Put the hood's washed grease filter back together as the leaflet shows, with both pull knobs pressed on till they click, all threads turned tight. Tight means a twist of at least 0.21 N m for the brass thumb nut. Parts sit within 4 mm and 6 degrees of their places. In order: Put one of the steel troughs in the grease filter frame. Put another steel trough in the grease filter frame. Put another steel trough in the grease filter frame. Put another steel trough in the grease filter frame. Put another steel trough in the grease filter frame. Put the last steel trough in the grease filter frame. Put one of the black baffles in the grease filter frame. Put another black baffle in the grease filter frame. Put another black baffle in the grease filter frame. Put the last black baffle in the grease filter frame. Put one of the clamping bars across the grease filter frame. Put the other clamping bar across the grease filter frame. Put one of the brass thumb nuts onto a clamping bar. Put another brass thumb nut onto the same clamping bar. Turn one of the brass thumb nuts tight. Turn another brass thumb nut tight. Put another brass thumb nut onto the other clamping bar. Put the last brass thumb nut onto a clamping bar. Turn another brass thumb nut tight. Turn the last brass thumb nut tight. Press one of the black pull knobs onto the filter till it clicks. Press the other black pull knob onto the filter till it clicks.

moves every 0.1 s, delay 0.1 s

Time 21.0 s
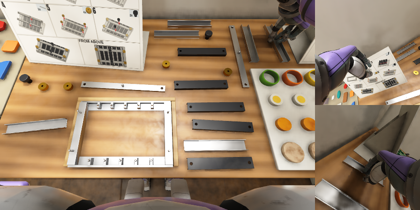C568 R613602356501600500600499509013t515533625i524560625m506560625r490540566e607534283 L461516332500600500500500400012t515467625i523440626m506440625r490460566e403513291 E500569

hold
hold
Rt500504500i500497500m500497500
Rt500506500i500495500m500495500
Rt500506500i500494500m500495500
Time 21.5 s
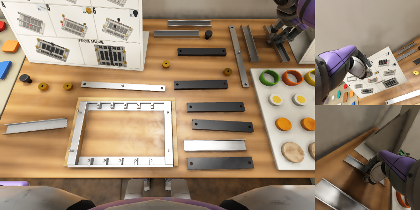C568 R613603356501600500600499509011t515534625i524560626m506560625r490540566e606535283 L461516332500600500500500400012t515467625i523440626m506440625r490460566e403513291 E500569

Rt500506500i500494500m500495500
Rt500505500i500494500m500495500
R500498500t501509497i499496498m500496498
R500495500t503524489i497489495m499490494r500501498
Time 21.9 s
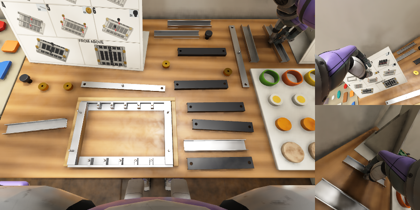C568 R613603356501600500600499509000t515539625i524554626m506554626r490540566e606535283 L461516332500600500500500400012t515467625i523440626m506440625r490460566e403513291 E500569

R500489500t505537478i495483490m499484489r500500497
R499482500t506539476i495481489m498482488r500500497
R499475500t506538477i494480489m499481488r500500497
R500471500t506537478i494480490r500500497
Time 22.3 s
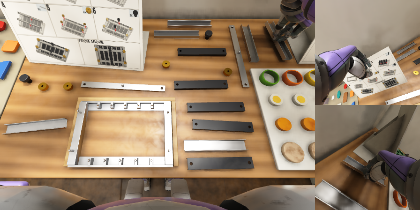C568 R612598356501600500600499509000t515543624i524553625m505554625r490540563e607533283 L461516332500600500500500400012t515467625i523440626m506440625r490460566e403513291 E500569

R501477500r500500497
R500486500r500501497
R500493500
R500497500r500501497
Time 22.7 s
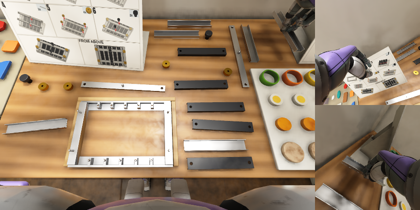C568 R613588356500600500600500509000t515543624i525553625m507554625r490541560e609530282 L461516332500600500500500400012t515467625i523440626m506440625r490460566e403513291 E500569

hold
hold
Rr500501499 B502500500
B509501500
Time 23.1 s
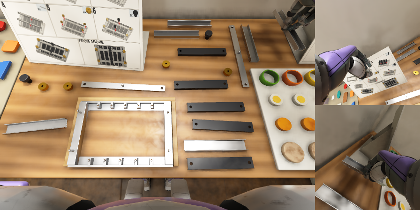C568 R613588356500600500600500509000t515543624i525553625m507554625r490542557e609529282 L461516332500600500500500400012t515467625i523440626m506440625r490460566e403513291 E500569

B515502500
B512502500
hold
hold
